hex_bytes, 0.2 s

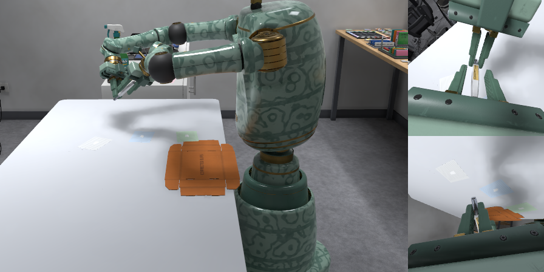R -332 505 1699, 18 72 -67, 64 43 64, 10. L -297 480 1682, -69 69 23, 64 43 63, 36. Base. Camera 1405, 0 37 93, 100 0 0

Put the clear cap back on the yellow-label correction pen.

800800800800800800FF27FF7FE7E2800800800ACA800800800
